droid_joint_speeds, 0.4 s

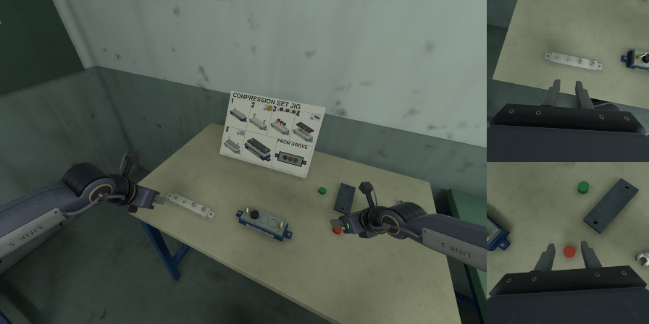R joints 73 23 63 121 127 -21 2, 460 -295 60, 53 19 -82, 33 -94 -1, 48. L joints 91 35 105 118 118 -53 16, 444 283 156, 52 -17 -84, -30 -95 0, 28. Torso joints 443. Base. Camera 56 4 646, 76 4 -65, 5 -100 0

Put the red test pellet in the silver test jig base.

[-0.03, 0.01, -0.04, 0.00, -0.03, 0.01, 0.02, 0.56, 0.00, 0.00, 0.00, 0.00, 0.00, 0.00, 0.00, 0.74, 0.000, 0.000, 0.000, 0.000]
